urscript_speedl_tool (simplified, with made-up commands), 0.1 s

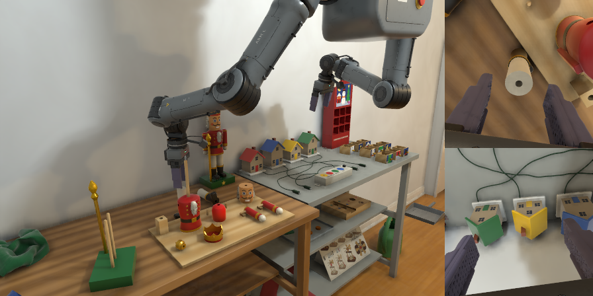R 454 209 1432, -10 96 27, -78 9 -62, 94. L -162 382 977, 0 100 0, -18 0 -98, 58. Base. Camera 520, -1 27 96, 100 5 0

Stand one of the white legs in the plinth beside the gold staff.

right: speedl(in_tool([0.000, 0.000, 0.000, 0.00, 0.00, 0.00]), a=5)
right: rq_move(0)
left: speedl(in_tool([0.000, 0.000, 0.000, 0.00, 0.00, 0.00]), a=5)
left: rq_move(98)
set_base([0.000, 0.000, 0.00])
